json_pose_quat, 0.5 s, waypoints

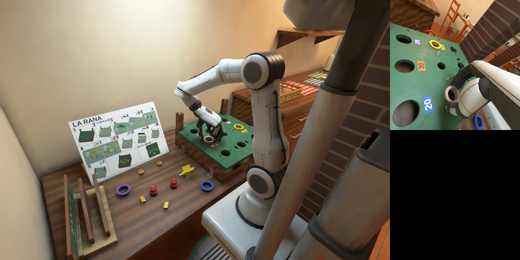R 462 -104 132, -2 0 -100, -71 -71 1, 50, tips 22 29 176, 34 99 178, 9 100 178, -14 60 80, -31 59 72. Base. Camera -142 527 705, 64 -56 -52, -63 -77 5
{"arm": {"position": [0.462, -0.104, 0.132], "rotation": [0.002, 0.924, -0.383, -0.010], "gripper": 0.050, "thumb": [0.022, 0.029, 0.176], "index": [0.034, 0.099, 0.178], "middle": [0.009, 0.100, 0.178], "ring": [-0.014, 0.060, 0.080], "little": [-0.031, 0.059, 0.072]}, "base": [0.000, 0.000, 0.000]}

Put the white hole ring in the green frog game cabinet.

{"arm": {"position": [0.461, -0.103, 0.140], "rotation": [0.003, 0.924, -0.383, -0.011], "gripper": 0.058, "thumb": [0.021, 0.023, 0.177], "index": [0.034, 0.105, 0.178], "middle": [0.009, 0.107, 0.178], "little": [-0.030, 0.059, 0.073]}}
